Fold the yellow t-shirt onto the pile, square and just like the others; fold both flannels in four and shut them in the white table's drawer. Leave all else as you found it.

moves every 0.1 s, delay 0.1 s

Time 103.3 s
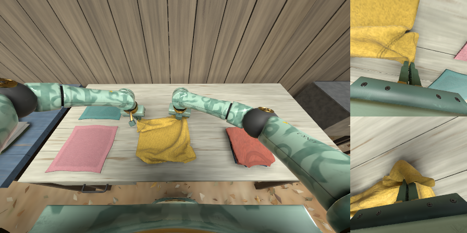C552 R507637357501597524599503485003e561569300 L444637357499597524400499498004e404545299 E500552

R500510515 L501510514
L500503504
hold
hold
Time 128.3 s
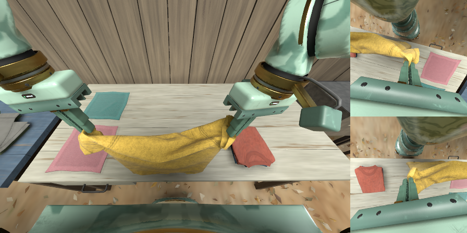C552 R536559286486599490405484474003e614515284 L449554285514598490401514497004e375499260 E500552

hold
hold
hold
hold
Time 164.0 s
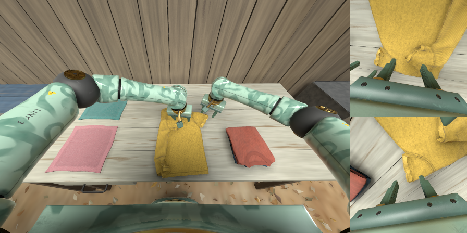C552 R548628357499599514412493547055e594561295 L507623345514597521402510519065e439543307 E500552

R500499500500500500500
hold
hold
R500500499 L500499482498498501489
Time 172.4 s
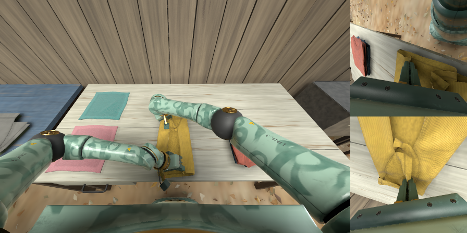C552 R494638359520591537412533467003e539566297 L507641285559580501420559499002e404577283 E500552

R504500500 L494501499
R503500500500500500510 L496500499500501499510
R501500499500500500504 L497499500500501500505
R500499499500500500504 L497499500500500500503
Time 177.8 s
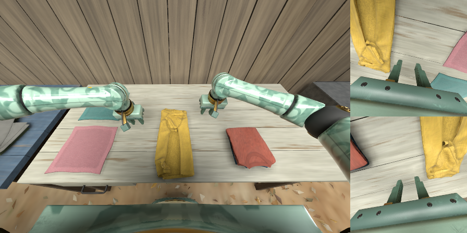C552 R542615349495598521400495498032e601558293 L453615332508598518400508501035e388541289 E500552

B520500500
B521500500
B521501500
B518501500
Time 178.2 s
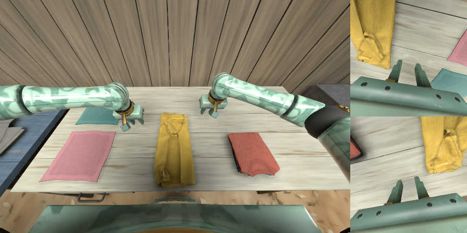C552 R542615349495598521400495498032e601558291 L453615332508598518400508501035e388541287 E500552

B514500500
B509500500
hold
hold
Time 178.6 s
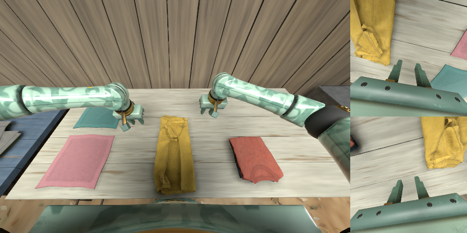C552 R542615349495598521400495498032e600558292 L453615332508598517400508501035e388540288 E500552

R499499499500499500503 L500499499500501500500
R497501500500494500500 L503501502500506500500
R494503501500488499500 L506503506500512501500
R493504501500485499500 L507503508500515501500
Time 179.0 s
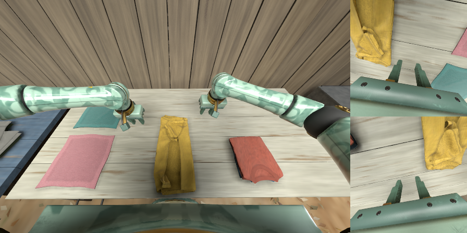C552 R540616349493598520401496489035e600558292 L454616333509598516401508510035e389541289 E500552

R493504501500485499504 L506502508501515501500
R493504501500485499500 L506502507501515501500
R493504501500485499500 L506503506501515501500
R492504501500485499500 L506503507501515501500
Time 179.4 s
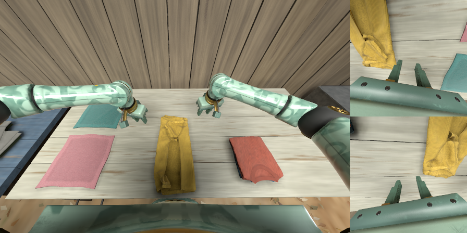C552 R537618350490598518406497467039e597560293 L457617337512598515405507532035e392543291 E500552

R493503501500485499504 L507503507501515501500
R493503501500485500500 L507503507501514500500
R493503501501485500500 L507503507501514500503
R493503501501485500500 L506503507501515500500
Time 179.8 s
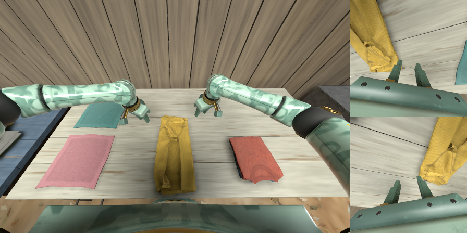C552 R534619350487598515416497446043e595561294 L460619340515598513415506552038e395545293 E500552

R493504501501486500504 L506502507501515501500
R492504501501486500500 L506502507502515501500
R492504501501485500500 L506503507502514500500
R493503501501485500500 L506503507501514500500
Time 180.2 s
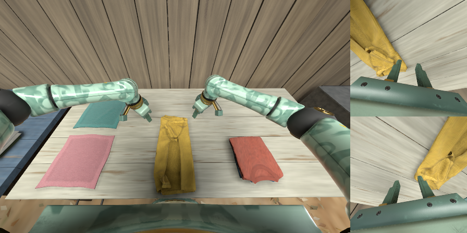C552 R531621351485598513427498431047e593562295 L462620343516598512426504568038e397546294 E500552

R493503501501485500503 L506503507501515500500
R493503501502485500500 L507502507502515500500
R493504501502486500500 L507503507502515500500
R493504501502486500500 L506503507502514500500
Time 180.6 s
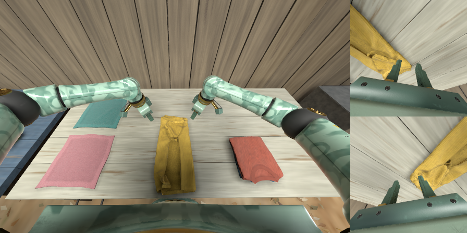C552 R528623352482598511447500415050e590564295 L465621347520598510445503584038e401549296 E500552

R493503501501485501504 L506503507502514500500
R492503501501485501500 L506502507502514500500
R493504501502486501500 L507502507502515500500
R493504501502486501500 L507503507503515500500
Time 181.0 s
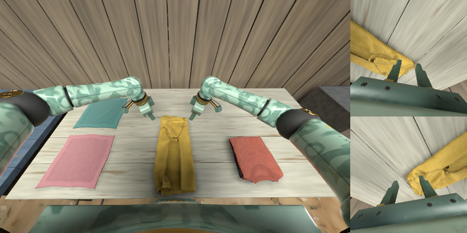C552 R525625352478597508467501406054e587566296 L468623350522597508465500594038e405551298 E500552

R493503501502486500504 L506503507503514499500
R493503501503485500500 L506503507503514499500
R493503501503485501500 L506502508503514500503
R493503501502486502500 L507502507502515500500
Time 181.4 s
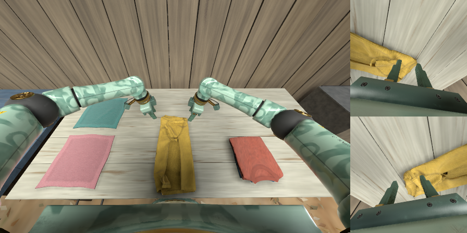C552 R522627353476597506489504401058e584567296 L471624353524597507486497599041e409554299 E500552

R493503501502487501500 L506503506502514499500
R495502500502492500500 L504502504502508499500
R498500499501497500500
hold
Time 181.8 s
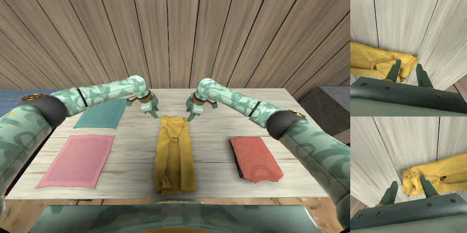C552 R520628353474597505501505400058e582568297 L472625355526596506499495600041e412555299 E500552

hold
R500500500
hold
hold
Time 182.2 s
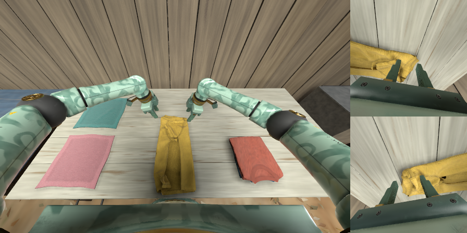C552 R520628353474597505501505400058e582568297 L472625355526596506499494600041e412555299 E500552

L500499500
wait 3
B502500500
B506500500
B511500500
B515500500
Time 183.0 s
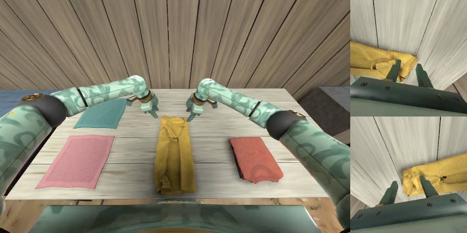C552 R520627353474597505501506400058e582568298 L472625355526596506498494600041e412555300 E500552

B517500500
B515500500
B511500500
B506500500
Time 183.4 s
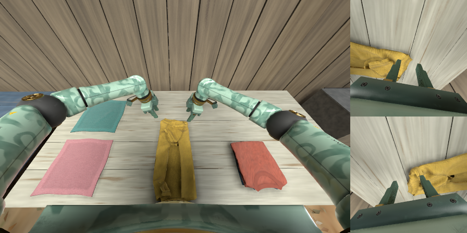C552 R520628353474597505501505400058e582568297 L472625355526596506498495600041e412555299 E500552

hold
L500499499
hold
hold
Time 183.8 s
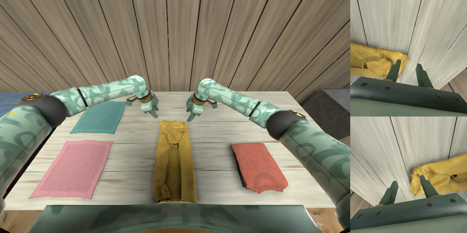C552 R520628353474597505501505400058e581568297 L472625355526596506498494600041e412555299 E500552

R490506486498500499489 L510511497495500501509
R480513474496500499483 L518521494491500501513
R480515473496500499500 L519524494491500501500
R486513481 L513521496494500501500
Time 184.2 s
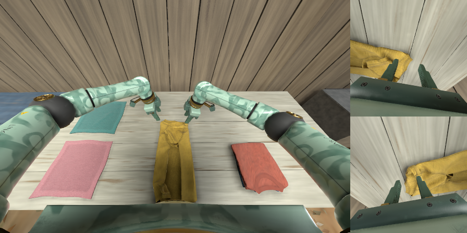C552 R515631346475597502501502400041e579570296 L477631354525597498499503600054e421559301 E500552

R492512489498500500500 L507518497497500501500
R497511496 L502516499
R500510500 L500514500
R500510500 L500513500
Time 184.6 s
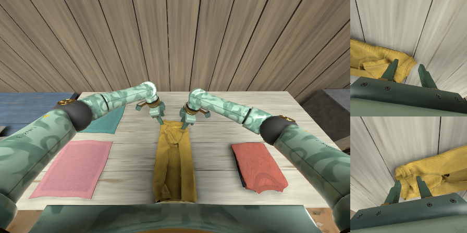C552 R512636343476597499501500400041e578572295 L480638353524597493499507600054e426562301 E500552

R500508500 L500511500
R500508500 L500510499
R500507500 L500508499
R500506499 L500506500
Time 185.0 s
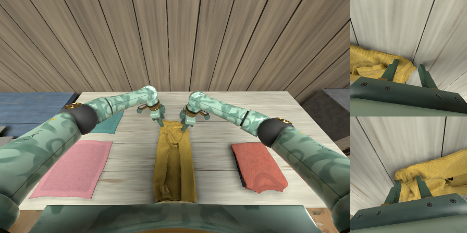C552 R512641343476597499501499400041e576575294 L480644353524597493498507600054e429565300 E500552

L500503500
R500501500
hold
hold
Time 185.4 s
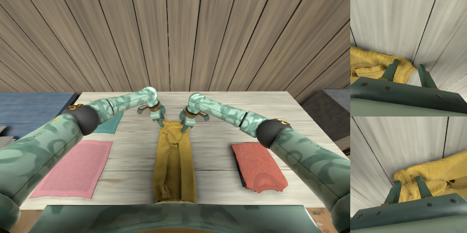C552 R512642343476597499501500400041e576575294 L480644353524597494498507600053e430565300 E500552

R500500502500500500490 L500503498500500500490
R500500503500500500490 L500503496500500500490
R500500504500500500490 L500503494500501500490
R500499504500500500490 L500503494500501500490
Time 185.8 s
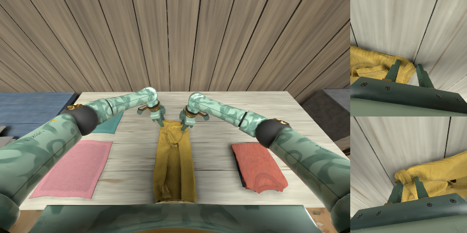C552 R512642344476597499501500400031e575575294 L480644352525597494499507600043e428565300 E500552

R500499504501500500490 L500503493500500500490
R500499503501500500490 L499503494500500500490
R500500503500500500490 L499503493500500500490
R499500504500500500494 L499504494500500500490
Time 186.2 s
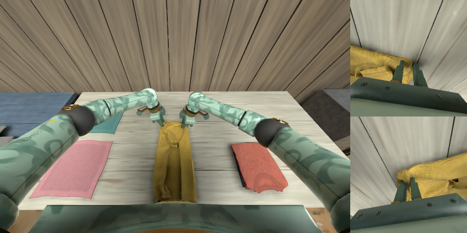C552 R512642345476597500501500400011e575575295 L480644350525597493499507600023e427565300 E500552

R500500504500500500494 L500503493500500500490
R500499504 L499504494500500500493
L499504495500500500493
L499504498
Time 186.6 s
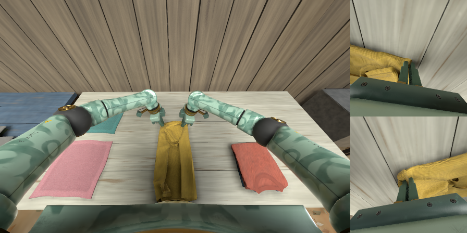C552 R512642347475597500501500400003e573574295 L480644348525597494499507600005e424566299 E500552

hold
hold
hold
R501492501 L499496498501500501500
R502483501 L499488497502500501500
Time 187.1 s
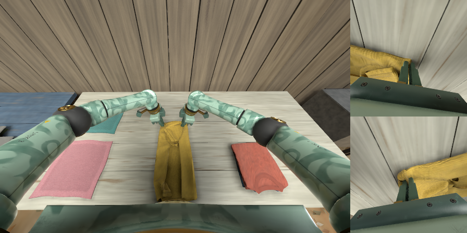C552 R512641347475597500501500400003e574574295 L480643348525597494499506600005e423565299 E500552

R502479501501500500500 L500482496503500500500e486487502
R501480500502500500500 L500480496503500500500
R500480501502500500500 L500481495503500500500
R501480500502500500500 L500481495503500500500
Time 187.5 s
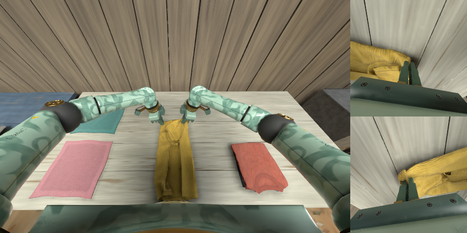C552 R512632348476597502501503400003e577570296 L480636347524597499499502600004e417560299 E500552

R501481498502500500500 L500480494504500500500
R501481496503500500500 L500480493505500500500
R501481493504500500500 L500481490505500499500
R501481489504500500500 L500481488505500499500
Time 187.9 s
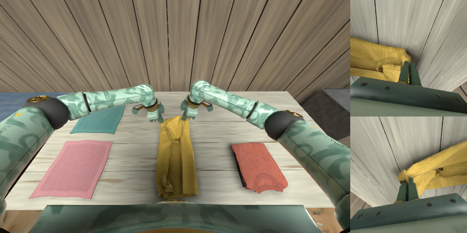C552 R513625347476597506501506400003e580568297 L480628344524597505498496600004e413557299 E500552

R501482485504500500500 L500481487505500500500
R501482483505500500500 L500480486506500500500
R501482481505499500500 L500481484506500500500
R501484481505499500500 L500482484506501500500
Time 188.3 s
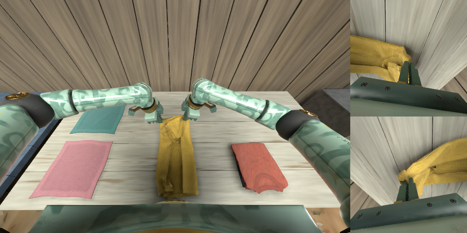C552 R513616339476596514501515401003e589565295 L480619338524596514498486599004e404552297 E500552

R500490488503500500500 L500488489504501500500
hold
R500500499
hold
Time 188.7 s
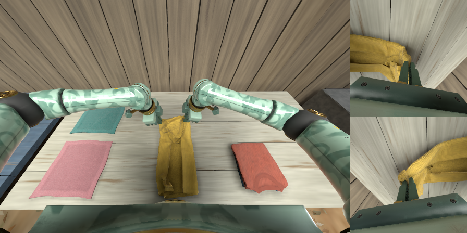C552 R513614336476596517501518402003e591564295 L480616335524595517499482598004e402550296 E500552

hold
hold
hold
hold
R500499500
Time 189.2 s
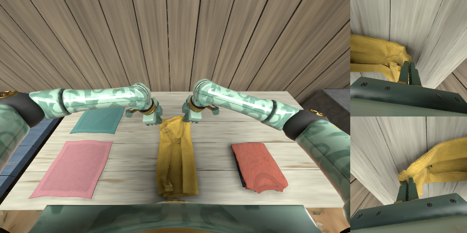C552 R513614336476596516501517402003e591564295 L480617335524596517499483598004e402550296 E500552

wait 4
R500499498 L500499498
R500497489501500500500 L501496490501499500500
R501495479502500500500 L501493480502499500500
R501494474502500500500 L501491475503500500500
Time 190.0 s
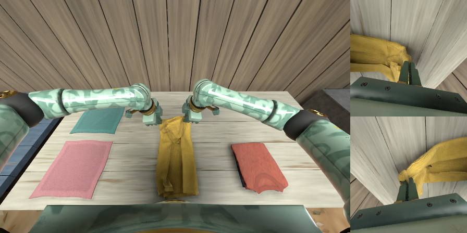C552 R513613333476595517501518402003e593564293 L480616332524595518498482598004e401549295 E500552

R501493474502500500500 L501491474e492493497
R501493475502500500500 L500492475502500500500e493493498
R501494474502500500500 L501492476502500500500
R501494474502500500500 L501491476502500500500
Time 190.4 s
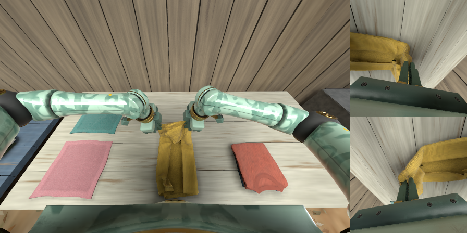C552 R514610324476595521501521402003e596564292 L480612323524595521498478598004e398547294 E500552

R501493474502500500500 L501491475502500500500
R501494474502500500500 L501492475502500500500
R501495476 L501492477502500500500
R500496486501500500500 L500495485
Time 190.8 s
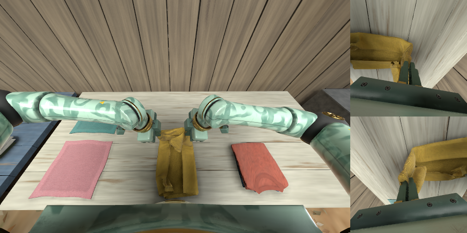C552 R514608313475594524501525403003e599563291 L481609313524594525498475597004e397546294 E500552

R500498495
hold
hold
hold
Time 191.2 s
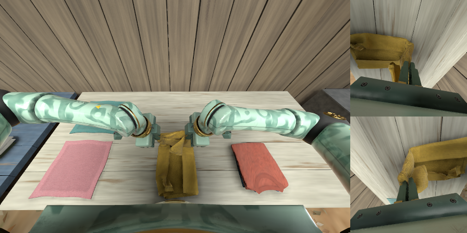C552 R514607309475594525501526403003e599563291 L481608309523594525499474597004e396546294 E500552

hold
R500500500
R500500502 L500500502 B498500500
R500500503 L501500503 B497500500
R500499504 L501499504 B495500500
